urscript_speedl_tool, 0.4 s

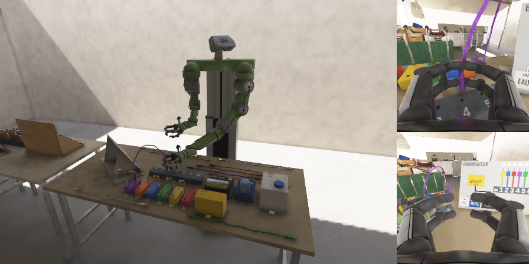R -241 615 1490, -70 8 -71, -71 -1 70, 26, tips 18 -21 131, 18 21 131, -18 21 131, -18 -21 131. L -231 723 1238, -63 0 -78, -78 0 63, 0, tips 19 7 129, 18 -8 131, -18 -13 130, -18 11 129. Base. Camera 827, -1 38 93, 100 3 0

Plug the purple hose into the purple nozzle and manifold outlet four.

speedl(in_tool([0.000, 0.000, -0.001, 0.00, 0.00, 0.00]), a=5) # right
rq_move(202) # right
set_thumb([0.000, 0.000, 0.000]) # right
set_index([0.000, 0.000, 0.000]) # right
set_middle([0.000, 0.000, 0.000]) # right
set_ring([0.000, 0.000, 0.000]) # right
speedl(in_tool([0.005, 0.001, -0.021, 0.00, 0.02, 0.02]), a=5) # left
rq_move(255) # left
set_thumb([0.000, 0.000, 0.000]) # left
set_index([0.000, 0.000, 0.000]) # left
set_middle([0.000, 0.000, 0.000]) # left
set_ring([0.000, 0.000, 0.000]) # left
set_base([0.000, 0.000, 0.000])
